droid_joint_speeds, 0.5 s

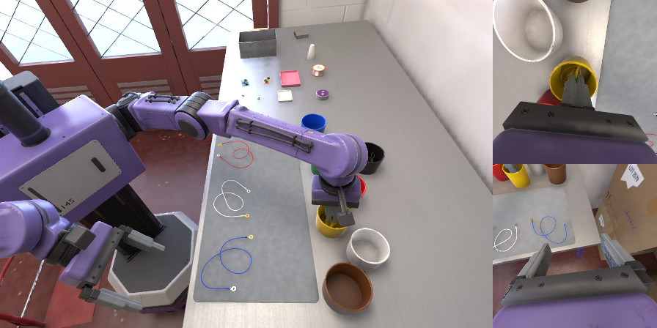R joints 156 27 49 119 90 41 37, 507 -20 147, 64 33 -70, 57 -81 14, 94. L joints 113 8 -8 24 35 -100 139, 698 350 50, 10 2 -99, -88 -47 -10, 3. Torso joints 597. Camera 770 28 611, -47 44 -77, 75 65 -10

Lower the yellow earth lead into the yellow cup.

[0.00, 0.00, 0.00, 0.00, 0.00, 0.00, 0.00, 0.00, -0.06, 0.00, -0.02, -0.02, 0.01, 0.05, 0.20, 0.94, 0.000]
